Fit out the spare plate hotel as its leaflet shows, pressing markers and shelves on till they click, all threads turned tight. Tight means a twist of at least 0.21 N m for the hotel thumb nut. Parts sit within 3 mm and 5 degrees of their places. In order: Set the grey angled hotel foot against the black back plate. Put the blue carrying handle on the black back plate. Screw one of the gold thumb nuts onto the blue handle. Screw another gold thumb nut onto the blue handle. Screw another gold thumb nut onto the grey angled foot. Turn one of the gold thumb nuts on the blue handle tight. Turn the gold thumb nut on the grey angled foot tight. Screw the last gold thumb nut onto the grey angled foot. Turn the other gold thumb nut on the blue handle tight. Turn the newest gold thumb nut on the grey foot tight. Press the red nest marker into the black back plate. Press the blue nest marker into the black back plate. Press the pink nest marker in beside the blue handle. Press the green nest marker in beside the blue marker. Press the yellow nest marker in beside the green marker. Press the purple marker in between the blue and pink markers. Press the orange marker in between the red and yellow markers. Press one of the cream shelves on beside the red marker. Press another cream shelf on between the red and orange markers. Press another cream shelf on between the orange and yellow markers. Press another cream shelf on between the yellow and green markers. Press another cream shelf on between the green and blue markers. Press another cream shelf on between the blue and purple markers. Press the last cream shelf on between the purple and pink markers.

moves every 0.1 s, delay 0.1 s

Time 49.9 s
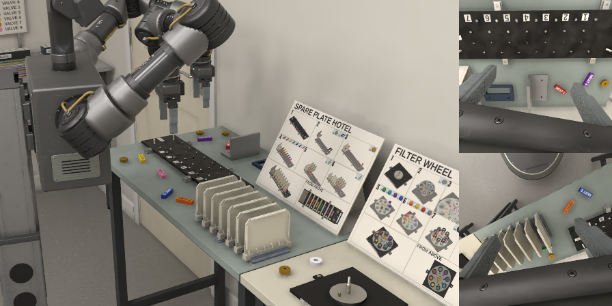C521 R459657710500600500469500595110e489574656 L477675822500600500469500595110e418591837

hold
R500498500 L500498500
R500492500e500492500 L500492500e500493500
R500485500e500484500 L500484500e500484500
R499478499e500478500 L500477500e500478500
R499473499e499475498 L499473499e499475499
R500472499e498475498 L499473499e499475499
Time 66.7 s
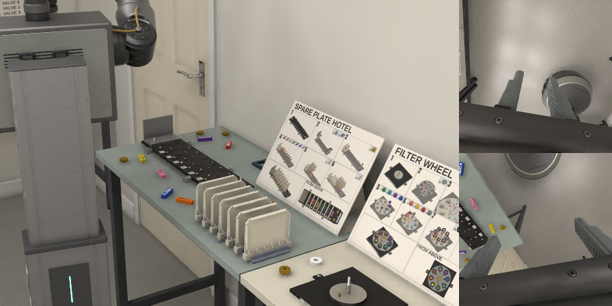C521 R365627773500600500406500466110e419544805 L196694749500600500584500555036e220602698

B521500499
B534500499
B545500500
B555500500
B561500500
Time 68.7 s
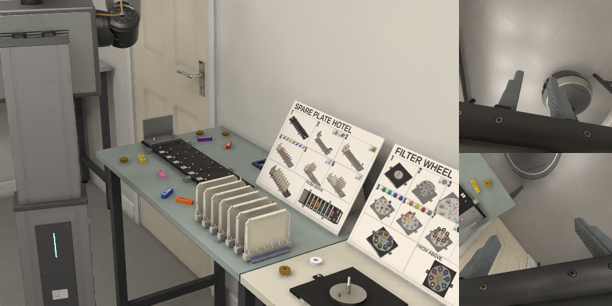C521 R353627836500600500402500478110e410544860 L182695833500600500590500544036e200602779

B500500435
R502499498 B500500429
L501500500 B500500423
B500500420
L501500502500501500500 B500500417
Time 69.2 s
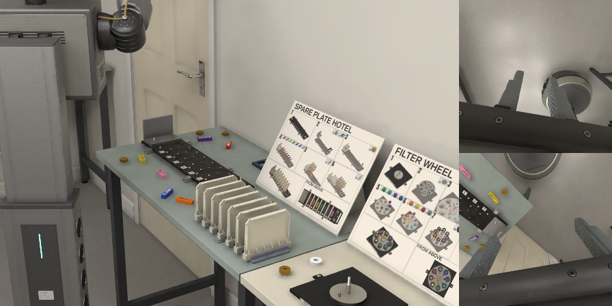C521 R372627835500600500400500501110e430544848 L204694871500600500597500522036e208602811

B500500417
B500500416
B500500417
B500500421
B500500424
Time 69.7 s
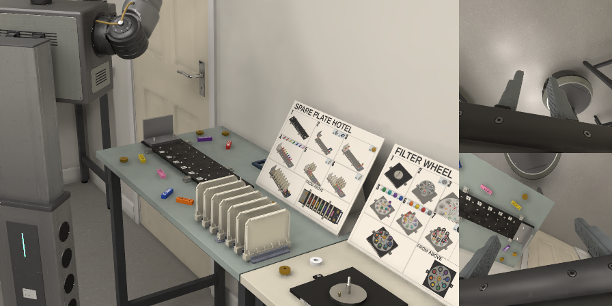C521 R397627827500600500406500534110e458544817 L250694916500600500599500489036e237602861

B500500431
L499500499 B500500437
B500500444
B500500452
B500500461
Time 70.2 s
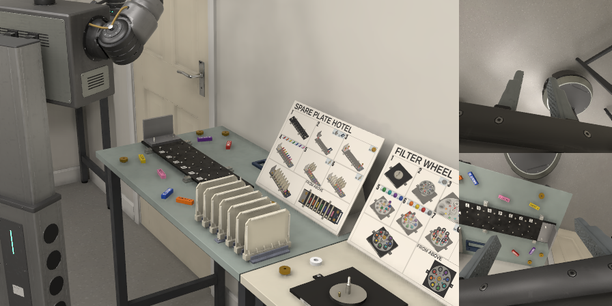C521 R412627817500600500415500553110e469544794 L288694936500600500594500467036e263602886

R499500500 L498500500 B500500471
L498500500500499500500 B500500481
L498500499
R498500500 L498500499
hold
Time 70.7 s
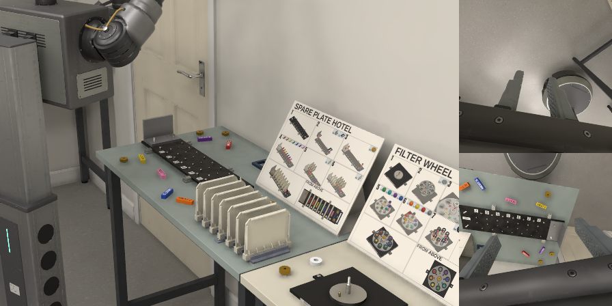C521 R415627814500600500419500558110e471544788 L298694940500600500593500462036e270602891

hold
hold
hold
R510507499500503500488
R521516499500506500500
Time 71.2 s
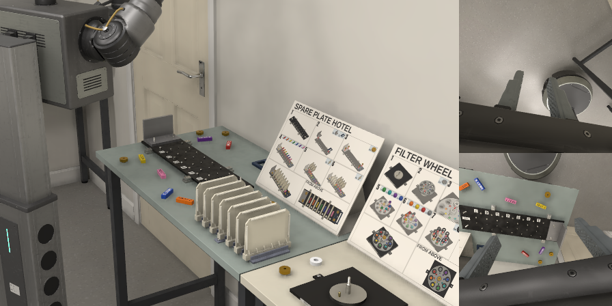C521 R415627814500600500419500558110e471544788 L298694940500600500593500462036e270602891

R534526499500511500500
R544532500500515500500e529516487
R551537499500519500500e531518483
R552538499500521500500e534524483
R551538498501523500500
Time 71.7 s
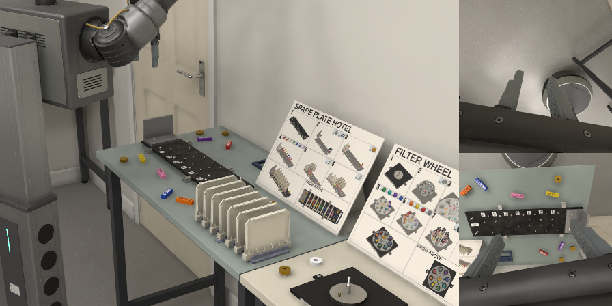C521 R437644814500600499438500579098e487555783 L298694940500600500593500462036e270602891

R552538499501524500500
R553539499500526499500
R553539499500527499500
R552539499500528499500
R552538499501528499500
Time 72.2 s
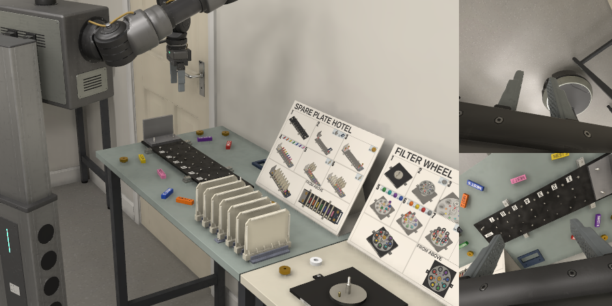C521 R463663814499600499479500598098e503573773 L298694940500600500593500462036e270602891

R552538500501528499500
R552539500500529500500
R552539500500529500500
R553539500500528500500
R553539500501528499500
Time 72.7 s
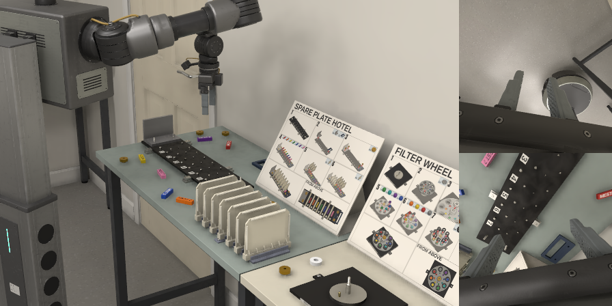C521 R489683814499600499527501596098e512590763 L298694940500600500593500462036e270602891

R552539500501527499500
R552538500501527499500
R552538500501526499500
R553539500500524499500
R552538501501522499500
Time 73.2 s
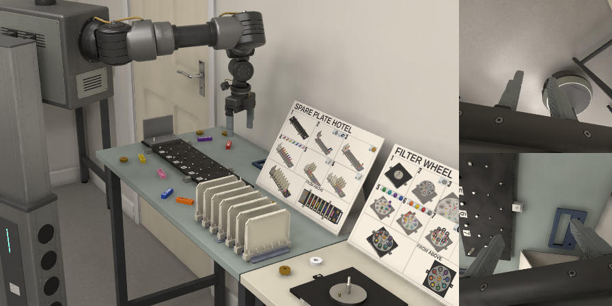C521 R515703813499600499567501574098e514604760 L298694940500600500593500462036e270602891

R550537502501520499500
R547534501501518499500
R539528501501514499500
R529521502501509499500
R516511502
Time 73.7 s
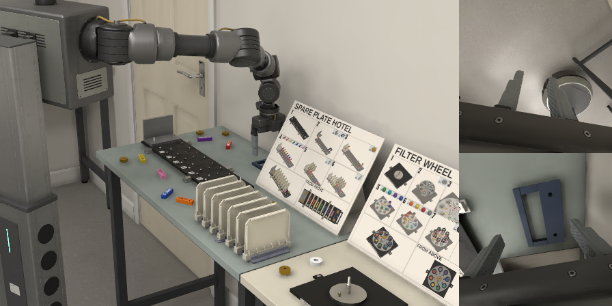C521 R536719813500600500585500553098e511617767 L298694940500600500593500462036e270602891

R506504502501502500500
hold
R499499501500500500500
hold
hold
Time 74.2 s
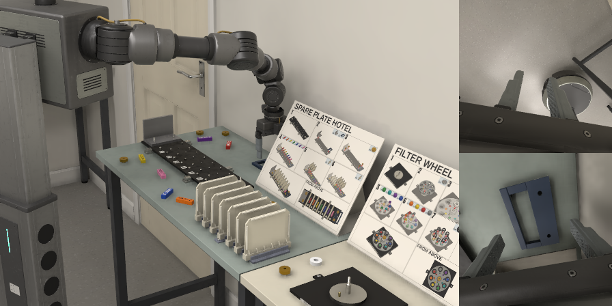C521 R538720814500600500585500552098e510618768 L298694940500600500593500462036e270602891

R497509502
R495517503
R495523502
R499522501
R499519500500499499500
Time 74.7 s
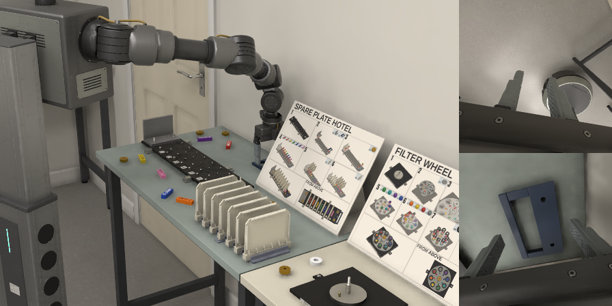C521 R536727814500600500585501552098e508624771 L298694940500600500593500462036e270602891

R500514500500499499460
R500508499500500500460
R500504500500500500460
R500501500500500500460
R500501500500500500490
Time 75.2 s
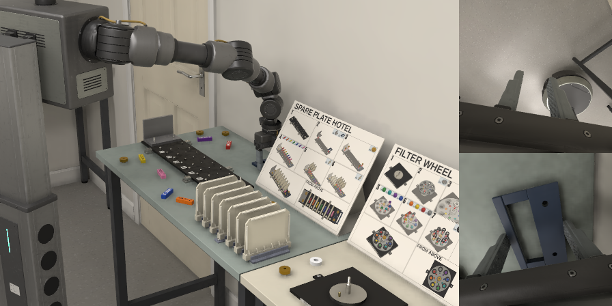C521 R536731814500600500585500553078e507627773 L298694940500600500593500462036e270602891

R500501500500500500490
R500501500500500500490
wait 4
R500488500
R500474500
R501455500
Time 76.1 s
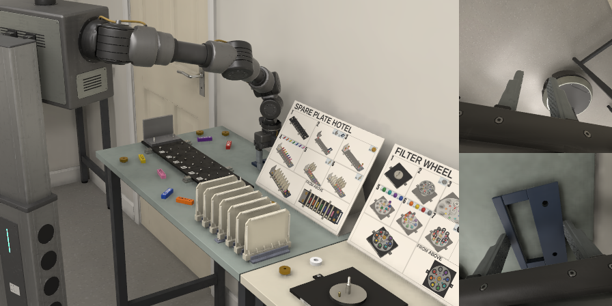C521 R536729815500600500585500553078e508623771 L298694940500600500593500462036e270602891

R500444499
R500435500
R499433500
R497433499
R493437496500501500500
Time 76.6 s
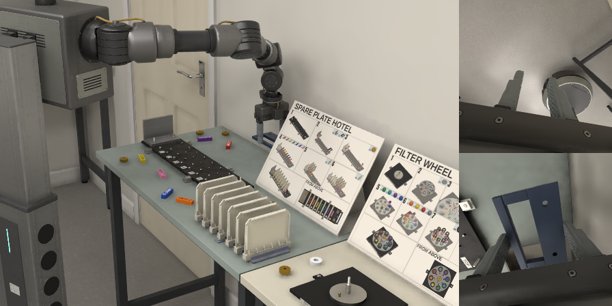C521 R536700814500600500585500553078e513603763 L298694940500600500593500462036e270602891

R478454486500507500500
R464473477500516500500e507479464
R461490474500532501500e506488467
R466498476500548501500e504494474
R474505478500557501500e503497478
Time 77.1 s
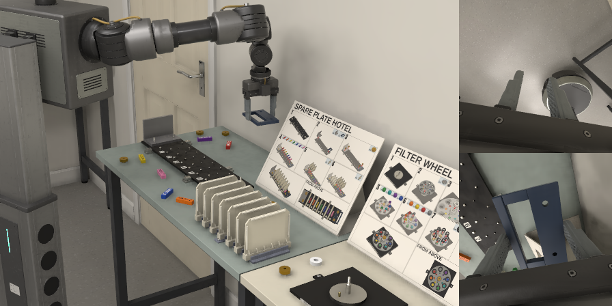C521 R523684806501600500597499524078e516594748 L298694940500600500593500462036e270602891

R480508478500558501500e502502481
R486509478500558500500e503507479
R489511477500558500500e503512479
R492512478500558500500e503512479
R493512479500558500500e502512480
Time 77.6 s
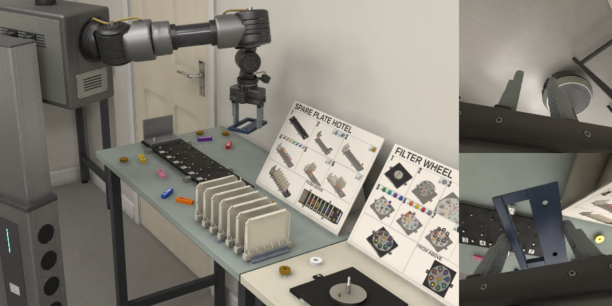C521 R515689795500600500572500431078e518597738 L298694940500600500593500462036e270602891

R493512479500557500500e501511481
R493511480500557500500e500510482
R493510480500558500500e500510481
R493512479500558500500e500510481
R494511479500558500500e499510481
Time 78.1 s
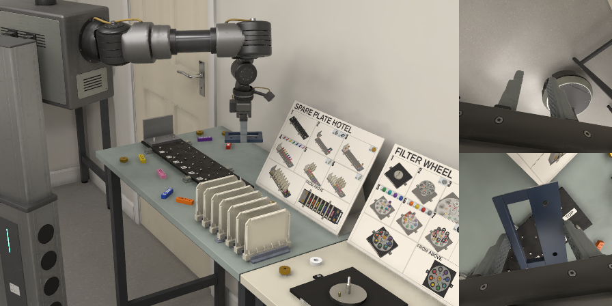C521 R512694785500600500490500400078e518602730 L298695940500600500593500462036e270602891

R493511480500558500500e499508483
R493512480500558500500e498509482
R493512480500558500500e498507482
R493512479500558500500e497508479
R493512478500557500500e497506480
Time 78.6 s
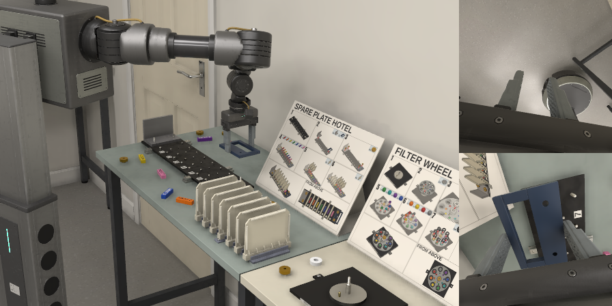C521 R509700775500600500410500456078e517606721 L298694940500600500593500462036e270602891

R492513477500558500500
R493516477500558500500
R493521480500558500500
R495526484501555500500
R497527490501543500500
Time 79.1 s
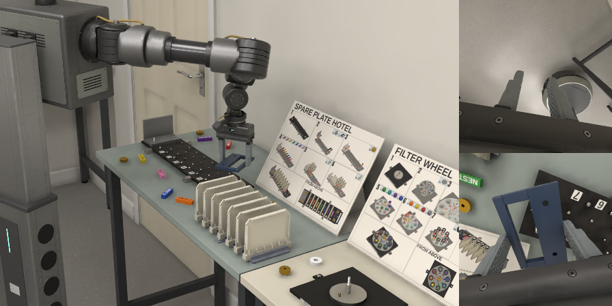C521 R505709764500600500415500552078e515611712 L298694940500600500593500462036e270602891

R499525495500528500500
R499517499500513500500
R499509500500505500500
R500503500
hold
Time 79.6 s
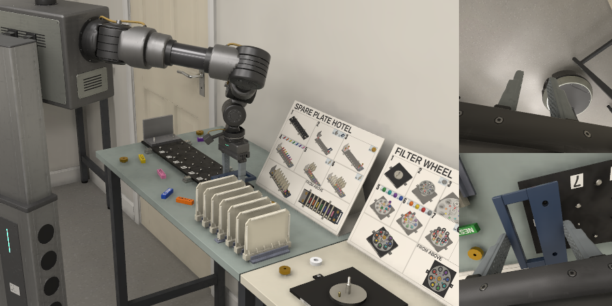C521 R504719762500600500446500584078e515616712 L298694940500600500593500462036e270602891

R500499500500500500500
hold
hold
R500501501501501499500
R500503501501502498500
R499506500
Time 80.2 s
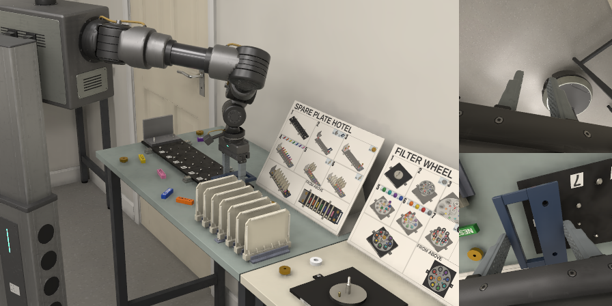C521 R505720762501600501447500585078e515617712 L298694940500600500593500462036e270602891

R499509500
R500511500501500500500
R500511500
R500510500
R500508500
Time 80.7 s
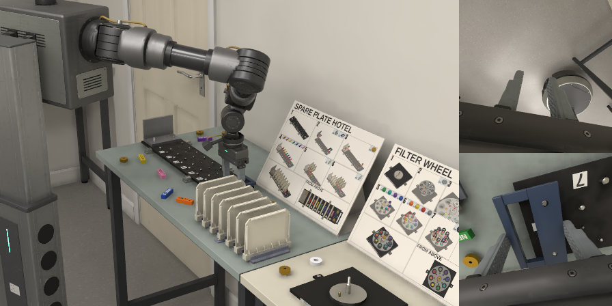C521 R504725762502600501448500585078e515619713 L298694940500600500593500462036e270602891

R500506500
R500504500
R500502500
hold
hold
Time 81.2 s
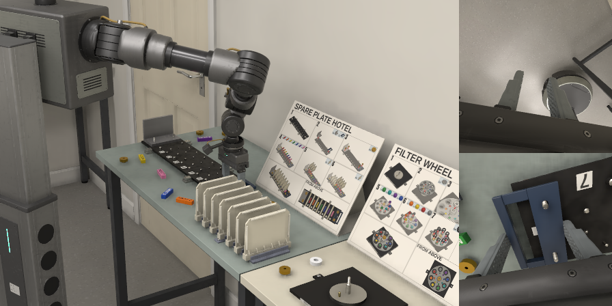C521 R504727762501600501448500585078e515620714 L298694940500600500593500462036e270602891

R500501500500500499520
hold
hold
hold
R500493499
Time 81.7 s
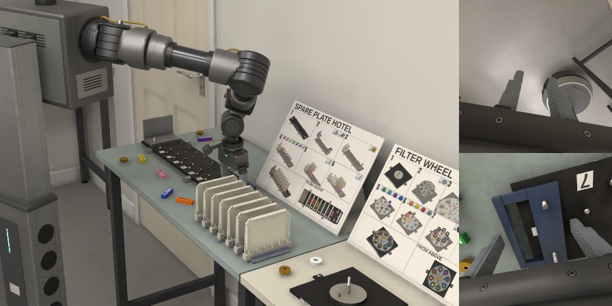C521 R504728762502600501448500585098e515620714 L298694940500600500593500462036e270602891

R501482498
R507475495500490500460
R514475488500472501460
R519482483500456501460
R521490481500448501460e495488480
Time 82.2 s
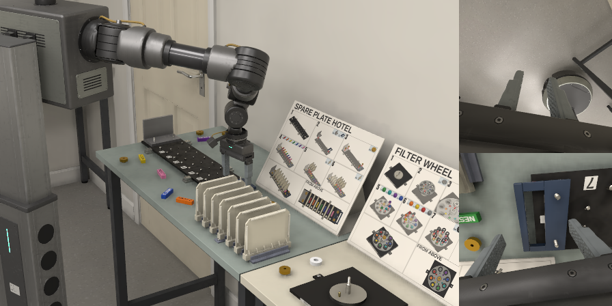C521 R509718758501600502423500564080e513615706 L298694940500600500593500462036e270602891

R521497482499444500466e496492485
R519500484499443500500e497494489
R518502484499443500500e497497491
R517502485499443500500e497497491
R517502484500443499500e497498492
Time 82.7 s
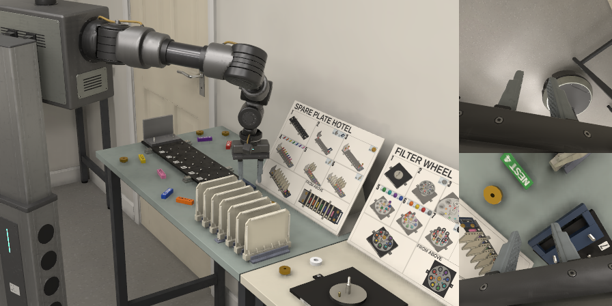C521 R519717750499600501404500471046e512612700 L298694940500600500593500462036e270602891

R518502484500443499500
R519503484500443499500
R520503483499443500500
R521503482499446500500
R521503482500451499500
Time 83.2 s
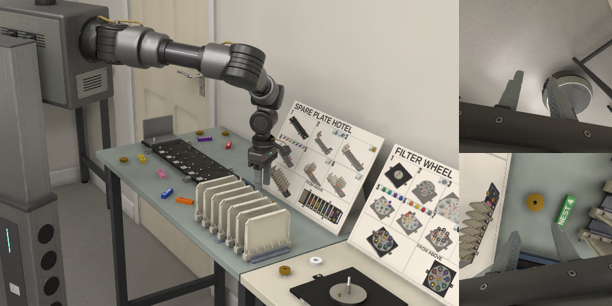C521 R527719742499600500461500408046e511612697 L298694940500600500593500462036e270602891

R516503485500463499500
R509502492500480499500
hold
hold
hold
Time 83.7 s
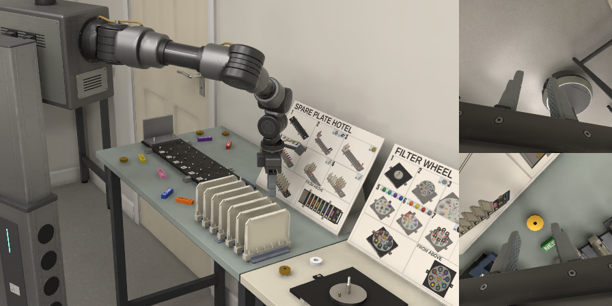C521 R533720738500600500503500400046e510612696 L298694940500600500593500462036e270602891

hold
R500508500
R500517500
R500523500e505506513
R500522500
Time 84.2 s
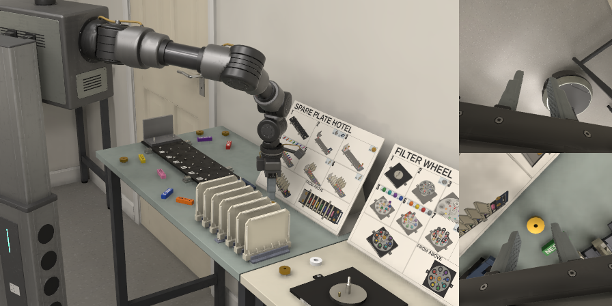C521 R533725738500600500503500400046e511613699 L298694940500600500593500462036e270602891

R500518501
R499514499500500500460
R499508500500500500460
R500503499500500500460
R501501500500500500460
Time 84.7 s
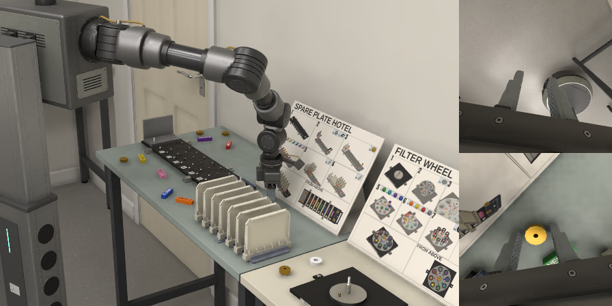C521 R533731738500600500503500400029e512616702 L298694940500600500593500462036e270602891

R500500500500500500471
hold
hold
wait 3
R498490503500497500500
R495479508500491500500
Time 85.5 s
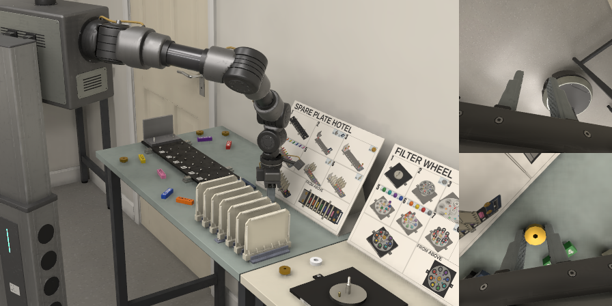C521 R533731738500600500503500400029e512616702 L298694940500600500593500462036e270602891

R490476516500473500500
R485480522500456500500
R483486525500446500500
R484489525500444500500e505495513
R485492523499444501500e506493516
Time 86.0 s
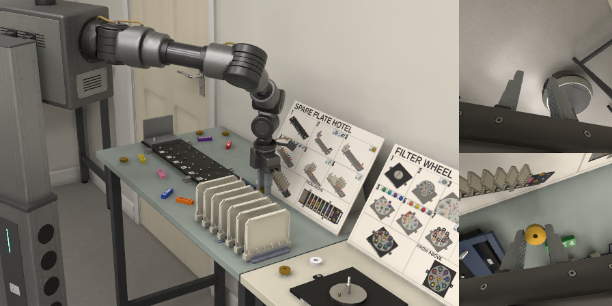C521 R526721747501600500562500421029e513612703 L298694940500600500593500462036e270602891

R485493522500443501500e505496515
R485494521500444500500e504501514
R485494521500444500500e504500514
R485494522500444500500e504501516
R486494523500444501500e505497520
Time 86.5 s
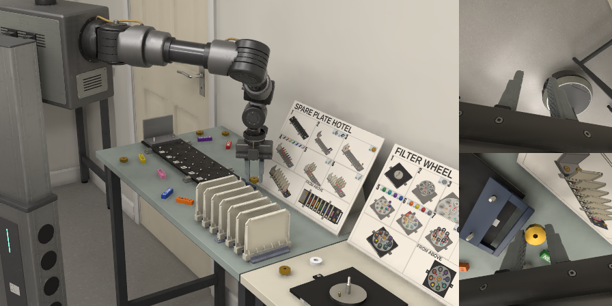C521 R520718757500600500600500498029e515611709 L298694940500600500593500462036e270602891

R484495524500444501500e505498524
R484497525500446500500e505497525
R485502521500455500500
R489507516500466500500
R493508509500480500500
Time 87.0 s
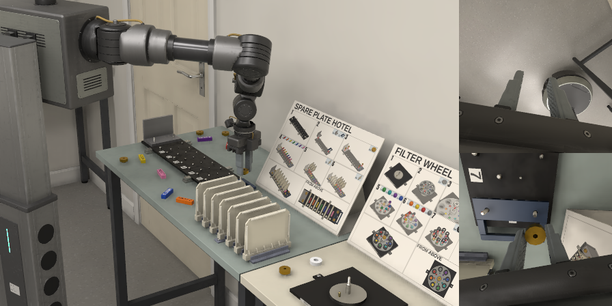C521 R511717769500600500558500582029e517611722 L298694940500600500593500462036e270602891

R497505505500491500500
R499502502
hold
hold
R500501501
R500504501
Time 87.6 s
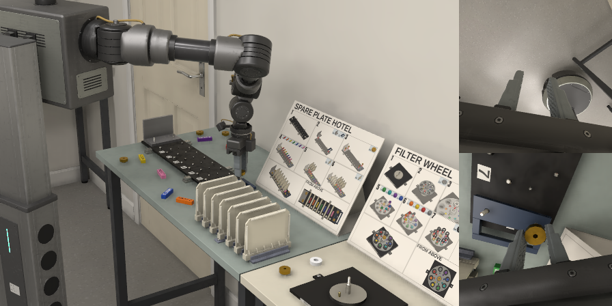C521 R510719771500600500547500589029e517611724 L298694940500600500593500462036e270602891

R500506500
R500507500
R500507500
R500507500
R500506500
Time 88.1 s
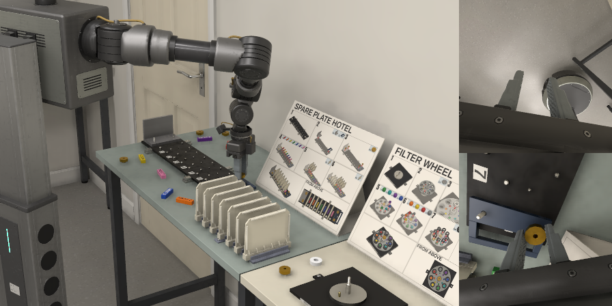C521 R510723772500600500547500588029e517613726 L298694940500600500593500462036e270602891

R500504500
R500502500501499500500
hold
hold
R500502501501500500517
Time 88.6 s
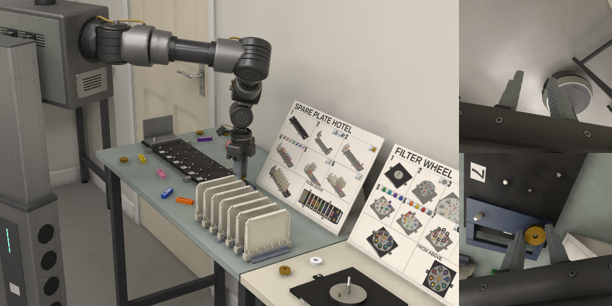C521 R510724771500600500546500589029e517614726 L298694940500600500593500462036e270602891

hold
R500501500
hold
R500497500
R499488500
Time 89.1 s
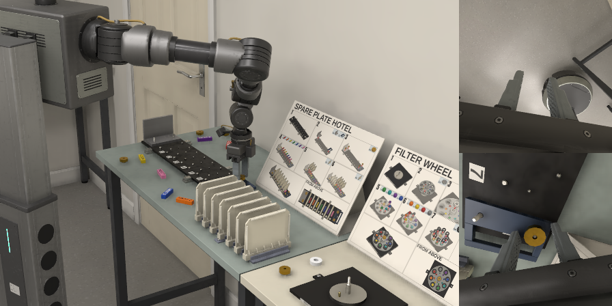C521 R510724772500600501546499589046e517614725 L298694940500600500593500462036e270602891

R495478502
R482472510
R467475519
R453485526e502494538
R447495530e500501551
